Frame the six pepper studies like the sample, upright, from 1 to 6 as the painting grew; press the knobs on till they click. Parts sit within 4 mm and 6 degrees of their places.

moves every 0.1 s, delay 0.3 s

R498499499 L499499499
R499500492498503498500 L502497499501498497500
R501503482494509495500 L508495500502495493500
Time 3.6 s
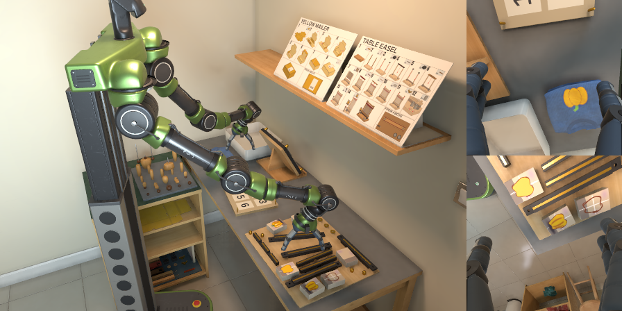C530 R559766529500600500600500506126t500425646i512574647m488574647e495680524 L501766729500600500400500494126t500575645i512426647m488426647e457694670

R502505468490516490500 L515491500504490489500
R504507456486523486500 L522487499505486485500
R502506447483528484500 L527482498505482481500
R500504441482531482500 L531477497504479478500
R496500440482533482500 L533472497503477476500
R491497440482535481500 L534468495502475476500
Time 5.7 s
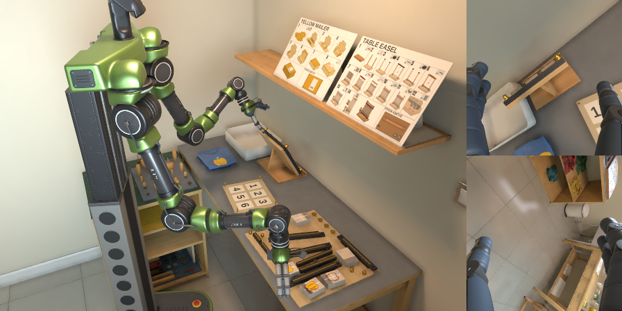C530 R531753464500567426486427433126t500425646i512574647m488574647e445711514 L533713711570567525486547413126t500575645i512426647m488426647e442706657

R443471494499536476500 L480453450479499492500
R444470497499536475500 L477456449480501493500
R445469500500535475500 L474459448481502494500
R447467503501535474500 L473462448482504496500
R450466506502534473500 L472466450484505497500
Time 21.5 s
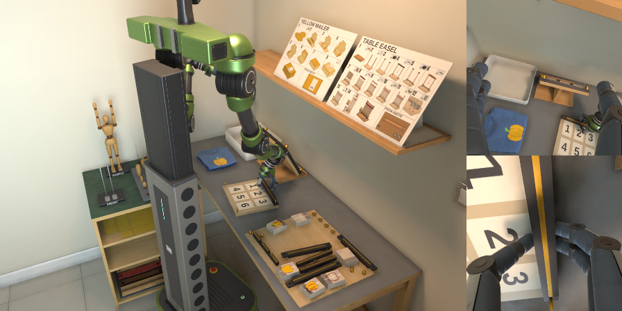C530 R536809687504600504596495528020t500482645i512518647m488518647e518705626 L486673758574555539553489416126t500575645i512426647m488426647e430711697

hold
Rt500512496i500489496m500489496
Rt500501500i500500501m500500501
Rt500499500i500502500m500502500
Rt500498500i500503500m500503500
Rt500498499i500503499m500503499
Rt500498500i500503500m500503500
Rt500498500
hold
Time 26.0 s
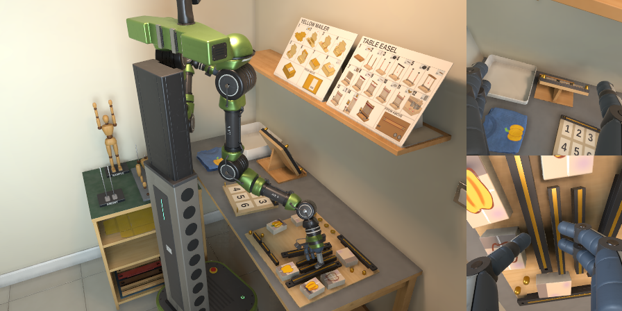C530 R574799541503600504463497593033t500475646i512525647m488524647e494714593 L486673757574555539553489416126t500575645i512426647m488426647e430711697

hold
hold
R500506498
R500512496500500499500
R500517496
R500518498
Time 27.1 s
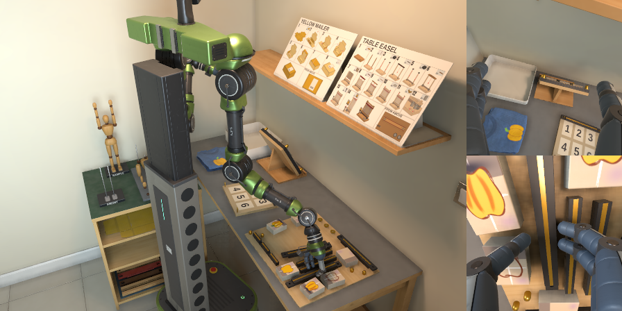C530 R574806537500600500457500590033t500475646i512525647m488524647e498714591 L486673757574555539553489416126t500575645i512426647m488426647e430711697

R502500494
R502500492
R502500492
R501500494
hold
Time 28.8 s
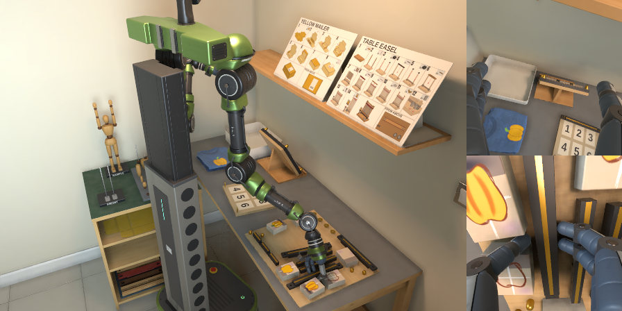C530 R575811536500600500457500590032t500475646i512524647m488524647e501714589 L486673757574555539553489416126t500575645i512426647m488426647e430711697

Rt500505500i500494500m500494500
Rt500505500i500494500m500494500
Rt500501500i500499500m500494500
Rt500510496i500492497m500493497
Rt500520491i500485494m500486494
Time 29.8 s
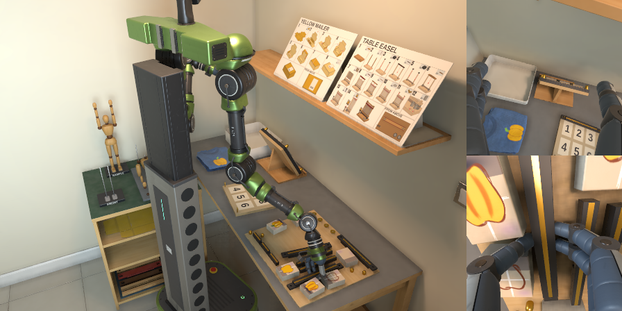C530 R575811536500600500457500590020t500482644i512518647m488518647e501714589 L486673757574555539553489416126t500575645i512426647m488426647e430711697

R499495500
R499489500500499500500
R499480504500498500500
R499474510500495500500
R498470526500488500500
R496470543500481501500
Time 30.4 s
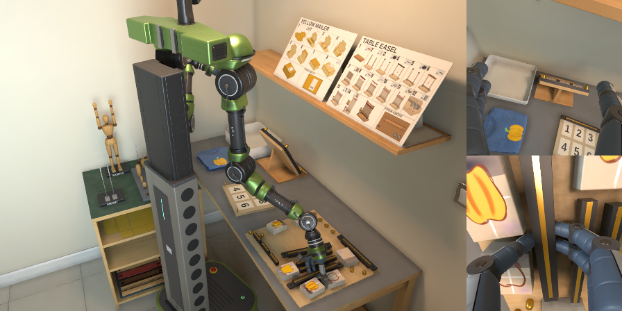C530 R575808536500600500457500590020t500482644i512518647m488518647e500714590 L486673757574555539553489416126t500575645i512426647m488426647e430711697

R496473562500475501500
R495478575500473501500
R494484583501473501500
R492489586501475501500
R489492587501478501500
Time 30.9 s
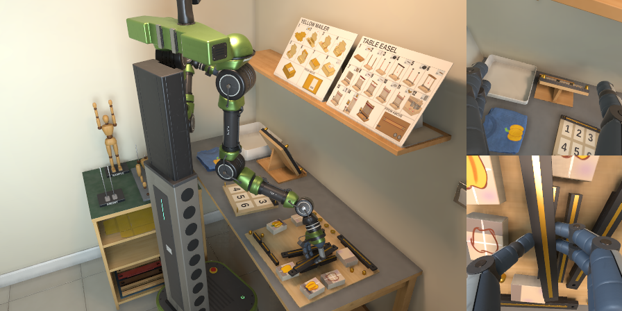C530 R574798553499600499437500577020t500482644i512518647m488518647e486713595 L486673758574555539553489416126t500575645i512426647m488426647e430711697

R486495587501481501500
R482496587502483501500
R478497586502484500500
R473498584502486500500
R468499583502487500500
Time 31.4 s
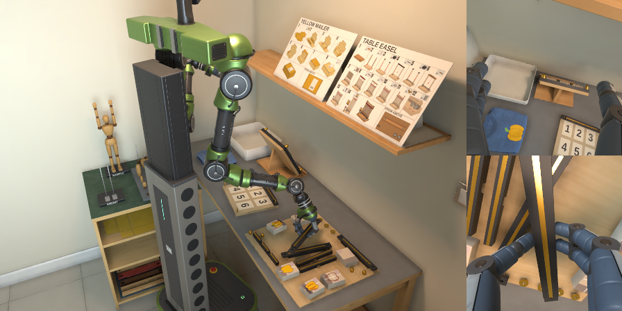C530 R569794587498600498417499555020t500482644i512518647m488518647e474711587 L486673758574555539553489416126t500575645i512426647m488426647e430711697

R462499580501488501500
R458499578501488501500
R452499575501488501500
R447499572502487501500
R442500568502487501500t500523490i500478490
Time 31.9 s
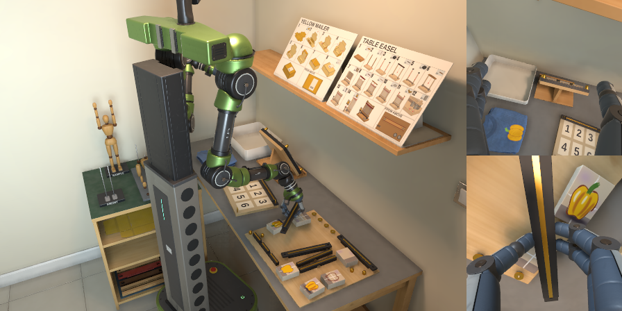C530 R558794615498600499409499541020t500482644i512518647m488518647e477710575 L486673758574555539553489416126t500575645i512426647m488426647e430711697

R438500564502487501500
R433500560501486502500
R429500555501485502500
R426501552501483502500
R424502547501481502500
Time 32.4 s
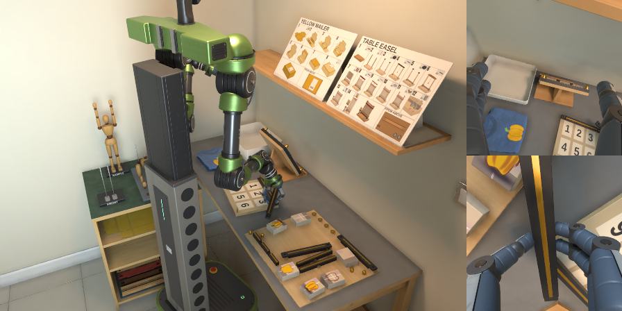C530 R534793644498600499403498523020t500482644i512518647m488518647e492712570 L486673758574555539553489416126t500575645i512426647m488426647e430711697

R423503544501479502500
R425505540502477502500
R431507535502476502500
R441509529502477502500
R455512522501481502500
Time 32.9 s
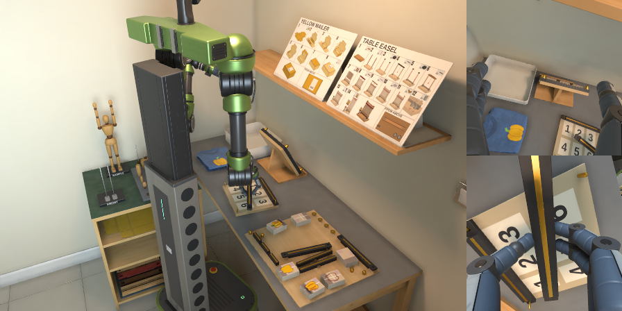C530 R505794662497600499400497497020t500482644i512518647m488518647e500713580 L486673758574555539553489416126t500575645i512426647m488426647e430711697

R469513516501486502500
R482510509
hold
hold
hold
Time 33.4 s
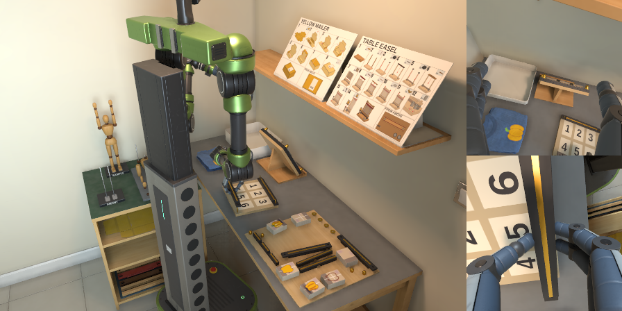C530 R488799671495600499404495473020t500481644i512518647m488518647e499714589 L486673758574555539553489416126t500575645i512426647m488426647e430711697

hold
R499501499
R499502499
R499504499
R500505499
R500507499
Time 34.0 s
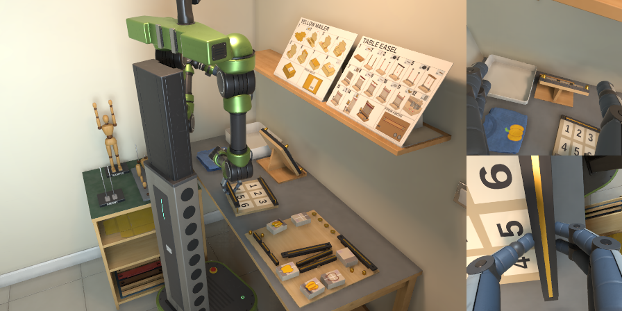C530 R487800671495600499404495472020t500481644i512518647m488518647e499714590 L486673758574555539553489416126t500575645i512426647m488426647e430711697

R500509499
R500511499i500478490m500478490
R500513499
R500514499
R499514499
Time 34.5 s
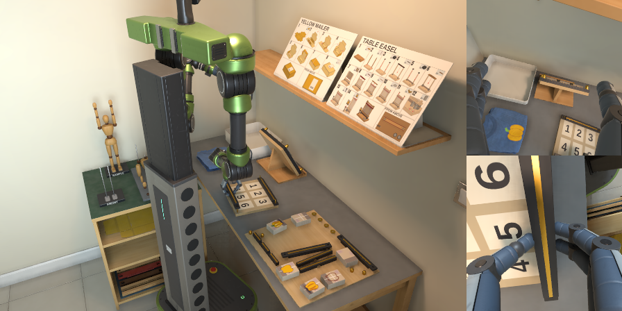C530 R487802671495600499404495472020t500481644i512518647m488518647e499714591 L486673758574555539553489416126t500575645i512426647m488426647e430711697

R499512499
R498510498
R498507498
R499505498
hold
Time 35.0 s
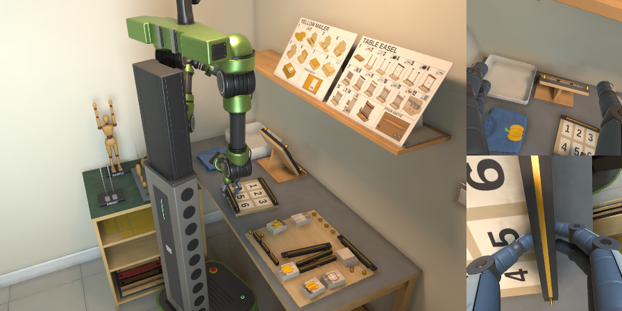C530 R486807671495600499404495472020t500481644i512518647m488518646e498714593 L486673758574555539553489416126t500575645i512426647m488426647e430711697

hold
hold
Rt500518493i500484493m500484493
Rt500506498i500494498m500494498
Rt500499500i500501500m500501500
Rt500498500i500502500m500502500
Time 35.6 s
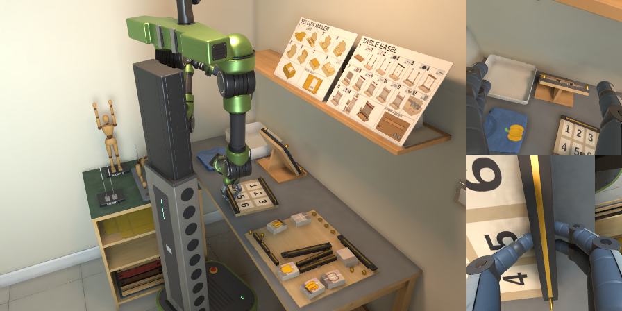C530 R486809671495600499404495472020t500481645i512518646m488518646e497714594 L486673758574555539553489416126t500575645i512426647m488426647e430711697

Rt500497500i500503500m500503500
hold
Ri500502500m500502500
hold
R500499499i500502500m500502500
R500495499i500502500
R500490499t500499501
R500483499
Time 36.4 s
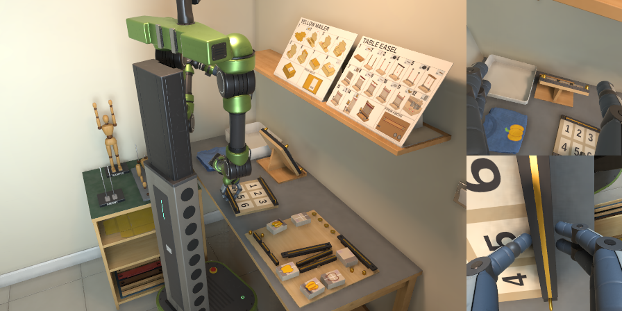C530 R486809671495600499404495472028t500476645i512522647m488522646e497714594 L486673758574555539553489416126t500575645i512426647m488426647e430711697

R501478498500501500500
R507480494502510503500
R514485489504520507500t500499500i500501500m500501500
R523490483506530510500
R528494480507537511500i500501500m500501500
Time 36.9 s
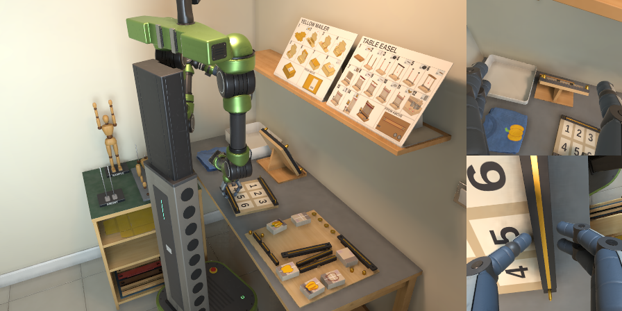C530 R487803671494600500404494474031t500475646i512523647m488523646e498714591 L486673758574555539553489416126t500575645i512426647m488426647e430711697

R531495477507540511500m500501500
R532496477507542510500
R532497477507543510500
R533497477506543509500
R533498476505544508500
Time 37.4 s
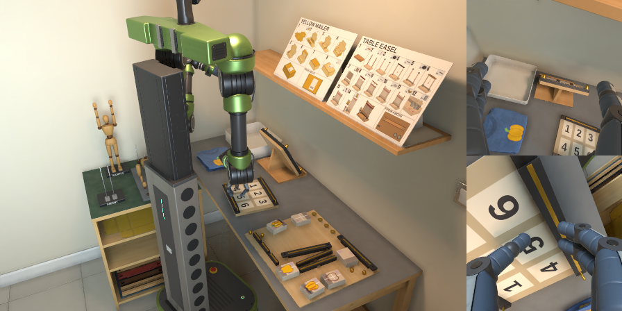C530 R497801664483598514404480519033t500475646i512524647m488524647e500713580 L486673758574555539553489416126t500575645i512426647m488426647e430711697

R533498475504544508500
R534498475504544507500
R534499473504544506500
R534498473503544506500
R533499472503544506500
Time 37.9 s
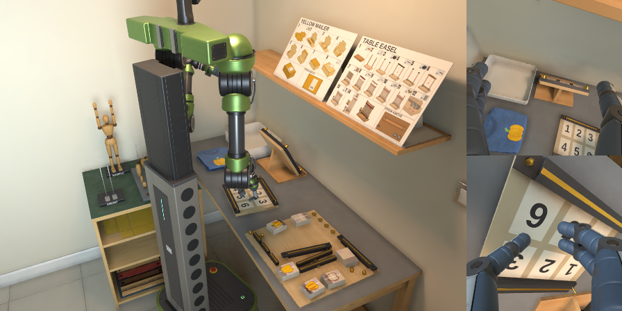C530 R510800656484594531433467567033t500474646i512524647m488524647e496712571 L486673758574555539553489416126t500575645i512426647m488426647e430711697

R533498472502544505500
R533499470502544505500
R533499470502544505500
R532499468502544504500
R531499467502544504500
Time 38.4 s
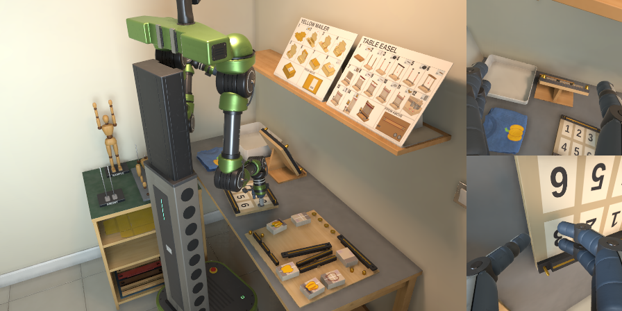C530 R523799647497592539479461590033t500474646i512524647m488524647e490711567 L486673758574555539553489416126t500575645i512426647m488426647e430711697

R531499466502544504500
R530499466502544504500
R529499465502544504500
R528499464502544504500
R527499463502545505500
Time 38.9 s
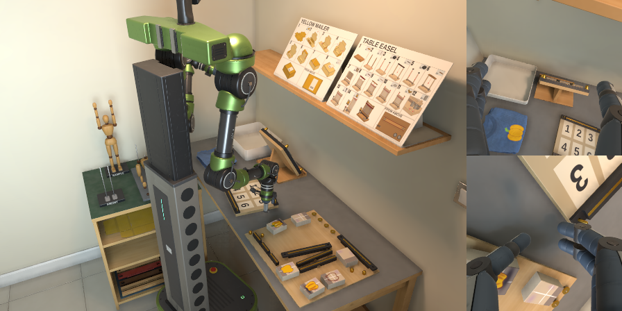C530 R537799634516591538540459582033t500474646i512524647m488524647e479710570 L486673758574555539553489416126t500575645i512426647m488426647e430711697

R526499462502545505500
R525499461502545505500
R524499460502544505500
R523500459502544505500
R522500459502544505500
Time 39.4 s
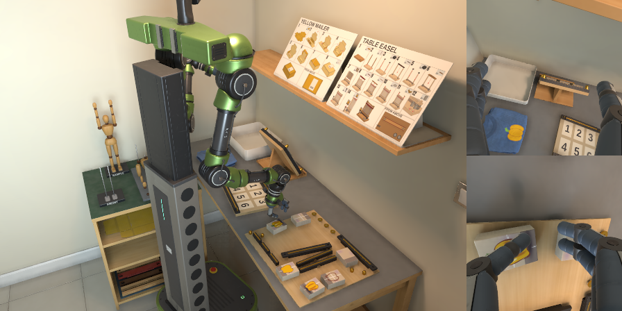C530 R549799620530592526582461543033t500474646i512524647m488524647e474710578 L486673758574555539553489416126t500575645i512426647m488426647e430711697

R521500459503544505500
R519499459503544506500
R518499458504544507500
R518500458504544507500
R517500458505543508500
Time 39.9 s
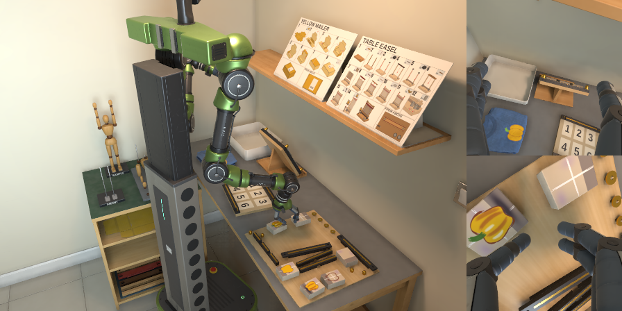C530 R558799605534594510594468487033t500474646i512524647m488524647e475711587 L486673758574555539553489416126t500575645i512426647m488426647e430711697

R517500458505543508500
R516501458506543509500
R516501458507542510500
R516502459508541511500
R514502463508537511500
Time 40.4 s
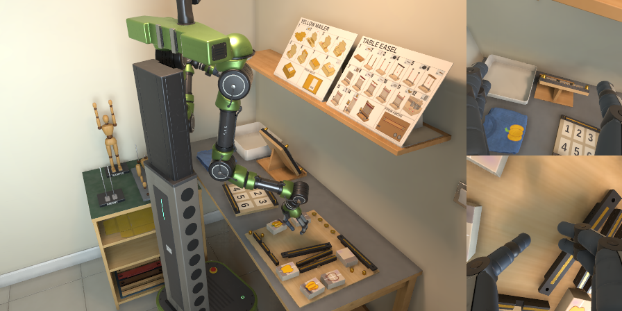C530 R565799588525597498573480435033t500474646i512524647m488524647e484713593 L486673758574555539553489416126t500575645i512426647m488426647e430711697

R513503468508532510500
R510504474507525508500
R507505480505519507500
hold
R502502494502506502500
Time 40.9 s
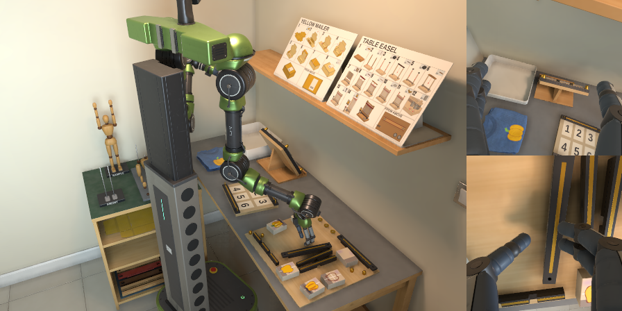C530 R571800575511599500536496407033t500474646i512524647m488524647e497714591 L486672757574555539553489416126t500575645i512426647m488426647e430711697

hold
hold
R500499499500500500500
hold
R499501499m500499500
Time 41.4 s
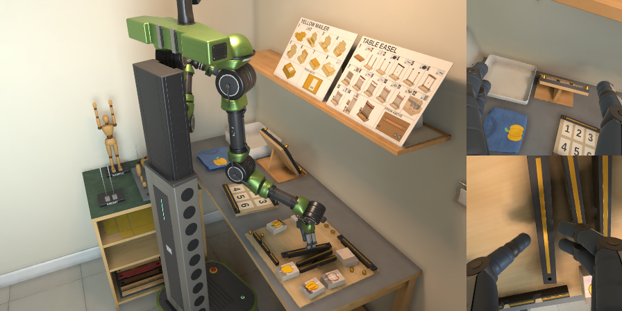C530 R572801572507600502526500403033t500474646i512524647m488524647e501714589 L486672757574555539553489416126t500575645i512426647m488426647e430711697

R499508500
R499517500
R499522499
R499524499
R499520499
R499516499
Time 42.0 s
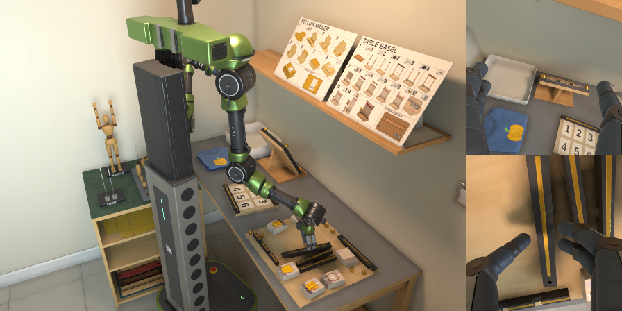C530 R572805572507600502526500403032t500474646i512524647m488524647e502714588 L486673757574555539553489416126t500575645i512426647m488426647e430711697

hold
R499505500
hold
Rt500505500i500496500m500496500
Ri500495500m500495500
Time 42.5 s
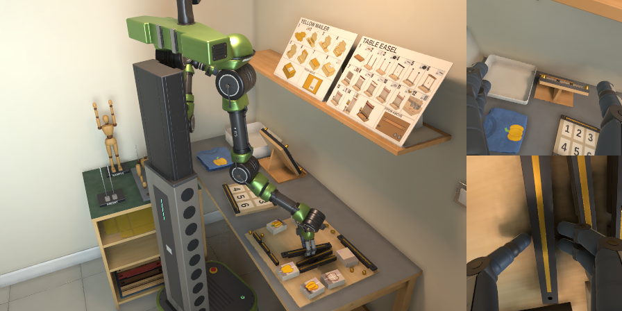C530 R572811572507600502526500403032t500474646i512524647m488524647e505714587 L486672757574555539553489416126t500575645i512426647m488426647e430711697

Rt500505500i500495500m500495500
Rt500505500i500495500m500495500
Rt500501500i500495500m500499500
Rt500505498i500496499m500496499
Rt500515494i500489496m500489496
Rt500525488i500483492m500482492
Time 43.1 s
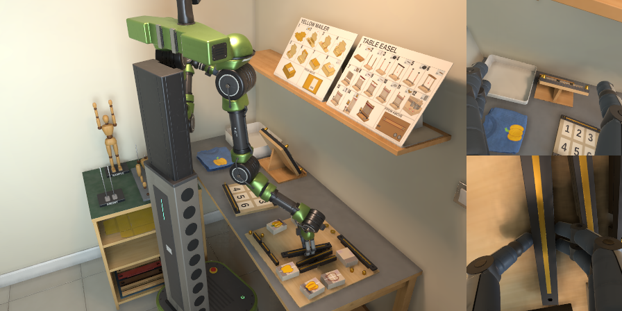C530 R572811572507600502526500403023t500479646i512519647m488519647e505714587 L486672757574555539553489416126t500575645i512426647m488426647e430711697

Rt500526487i500480491m500480491
Rt500525488m500479492
Rt500524489
hold
hold
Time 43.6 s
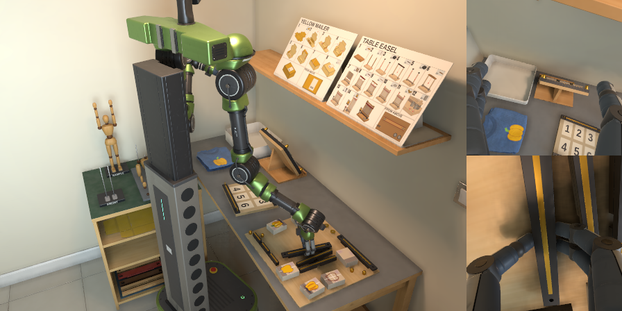C530 R572811572507600502526500403020t500482644i512519646m488519646e505714587 L486672757574555539553489416126t500575645i512426647m488426647e430711697

R499494499
R499489500
R499479502
R499471506
R498462520
R497458536
R494461555501499500500
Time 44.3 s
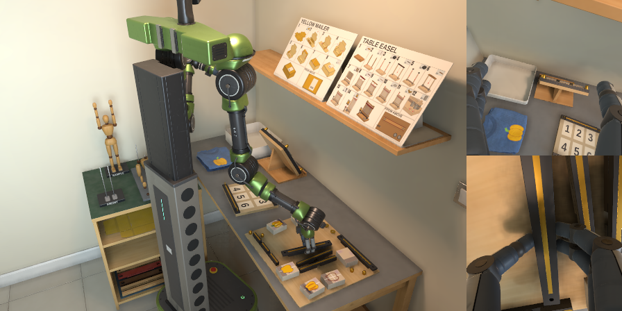C530 R572808572507600502526500403020t500482644i512519646m488519646e503714588 L486672757574555539553489416126t500575645i512426647m488426647e430711697

R490467570502499501500
R484476579
R478483583503500501500
R471489583503500500500
R464493581
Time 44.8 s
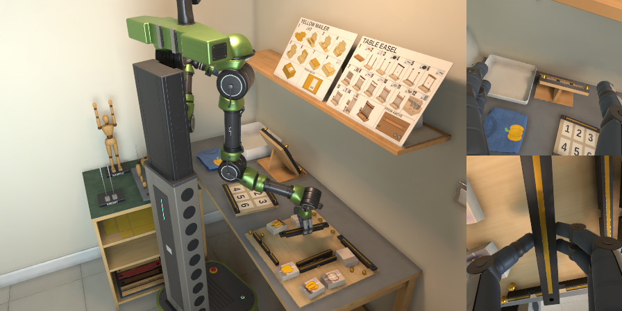C530 R569792593506600502527500404020t500482644i512519646m488519646e489713592 L486673758574555539553489416126t500575645i512426647m488426647e430711697

R456496577503499500500
R449499573
R443502569503499500500
R437505564503500500500
R434509557504500500500
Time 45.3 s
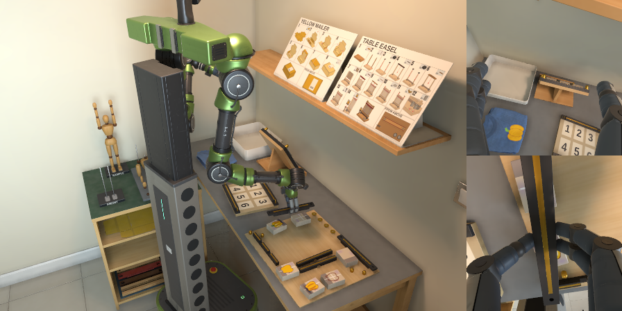C530 R555789624506600504527502404020t500482644i512519646m488519646e476711584 L486673758574555539553489416126t500575645i512426647m488426647e430711697

R432514549504500501500t500523490i500479491m500478491
R438520539
R447524530
R462527520
R476526512502500500500
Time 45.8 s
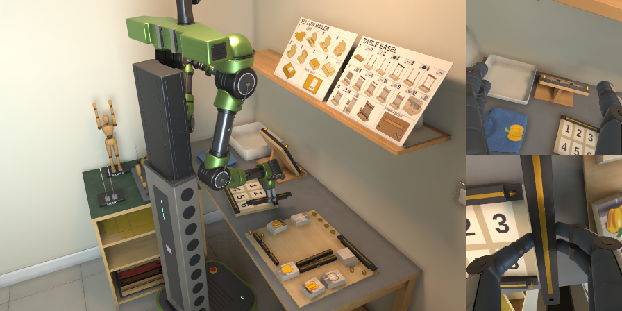C530 R530793646505600507528505404020t500482644i512519646m488519646e476708567 L486673758574555539553489416126t500575645i512426647m488426647e430711697

R488519506
hold
hold
hold
hold
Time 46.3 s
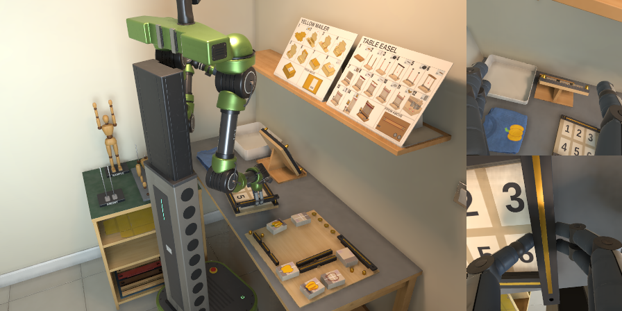C530 R520802651505600508528506404020t500482644i512519646m488519646e483709563 L486673758574555539553489416126t500575645i512426647m488426647e430711697

hold
R499500499500500501500
R499502499499499501500
R499503499
R500505499
R500506499
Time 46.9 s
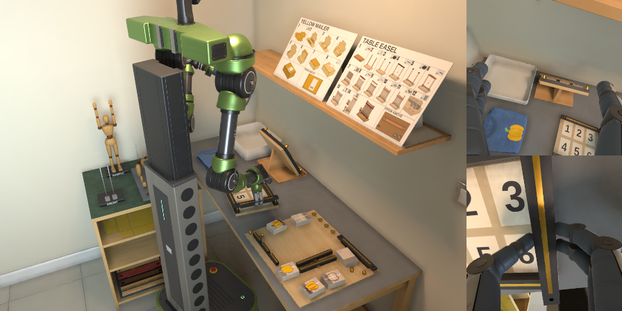C530 R520802651504600508528507404020t500482644i512519646m488519646e483709564 L486673758574555539553489416126t500575645i512426647m488426647e430711697

R500507499
R501508499
R502508499
R502508499
R501508499
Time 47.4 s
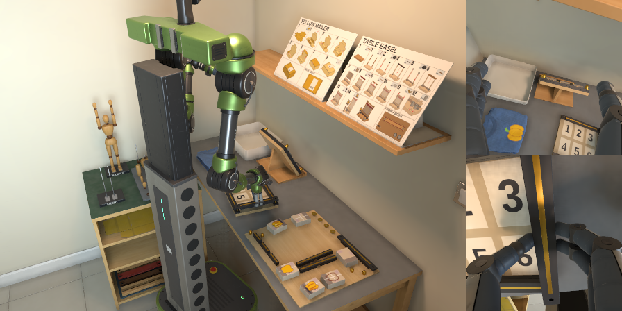C530 R520805651504600507528506404020t500482644i512519646m488519646e484709565 L486673758574555539553489416126t500575645i512426647m488426647e430711697

R499506499
R497504498
R497504498
R498504498
R500504499
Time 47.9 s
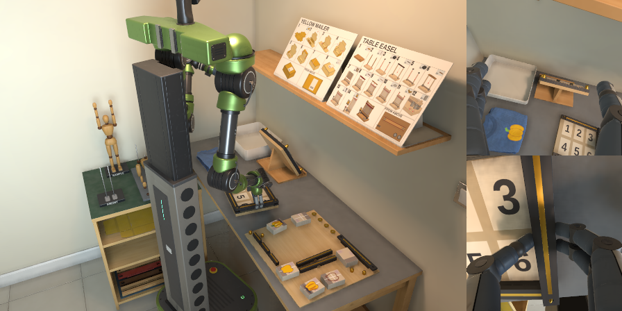C530 R520808651504600507528506404020t500482644i512519646m488519646e484710566 L486673758574555539553489416126t500575645i512426647m488426647e430711697

R501504499
R501503499
hold
hold
hold
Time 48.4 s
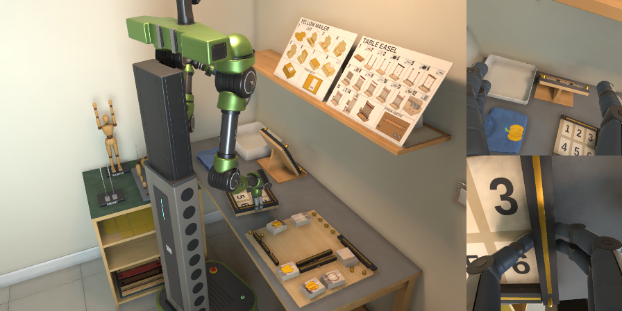C530 R520809651504600507528506404020t500482644i512518646m488518646e485710567 L486673758574555539553489416126t500575645i512426647m488426647e430711697

R500501499t500512496i500489496m500489496
Rt500501500i500500501m500500501
Rt500499500i500502500m500502500
Rt500498500i500503500m500503500
Rt500498499i500503499m500503499
Ri500502500m500502500
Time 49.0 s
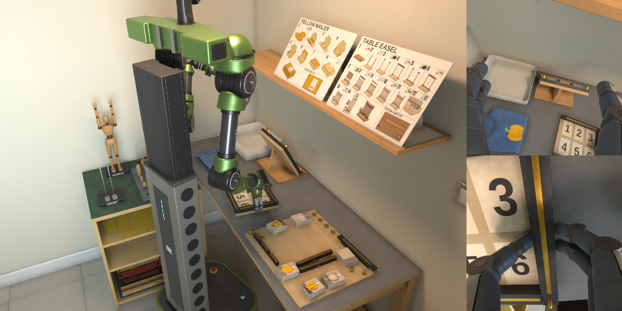C530 R520809651504600507528506404023t500479645i512519647m488520647e485710567 L486673758574555539553489416126t500575645i512426647m488426647e430711697

hold
Rt500499500i500501500m500502500
R500497499t500499501i500501500
R500493499t500498501m500501500
R500487499
R499480499
R508478493500504501500
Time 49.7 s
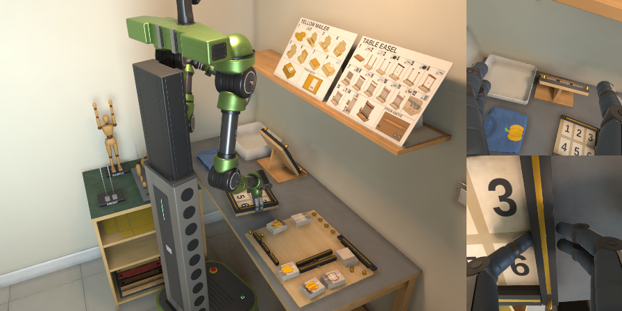C530 R520809651504600507528506404029t500477645i512523646m488523646e485710567 L486673758574555539553489416126t500575645i512426647m488426647e430711697

R525480480500511501500
R543485467500518502500t500499500i500502500m500501500
R558490456500524502500
R566493450499527502500
R570495447499529502500
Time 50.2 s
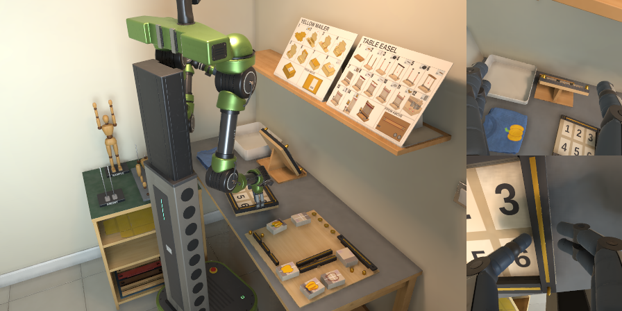C530 R524802648503600507523506403031t500476645i512523646m488523646e479708566 L486673758574555539553489416126t500575645i512426647m488426647e430711697

R572495446498530502500
R573496445498530502500
R573497444498530502500
R573497444498530502500
R573498444498530501500
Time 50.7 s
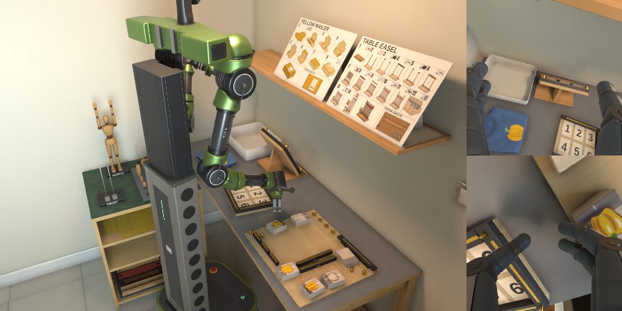C530 R550800630502600506486506401033t500475645i512525646m488524647e474710581 L486673758574555539553489416126t500575645i512426647m488426647e430711697

R573498444498530501500
R573498444498530501500
R573499445498530501500
R573499446498530501500
R571500447498530501500
